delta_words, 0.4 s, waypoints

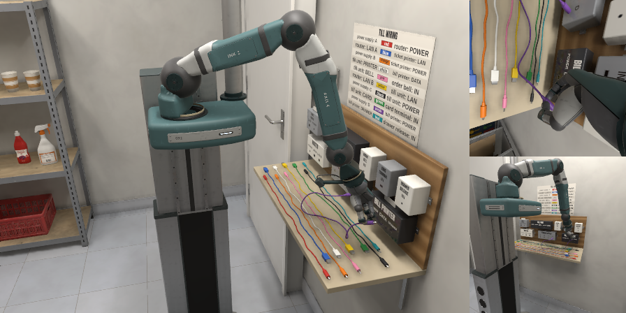R 368 666 946, 14 77 -63, 63 42 65, 1, tips 18 35 106, 19 56 108, 7 45 62. Base. Camera 1664, -1 41 91, 100 3 0

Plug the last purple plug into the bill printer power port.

R left 4 down 1 away 44 tipnear 7 ccw 22 tipleft 9 close 1t501506497i501493496m500500500 B500500500
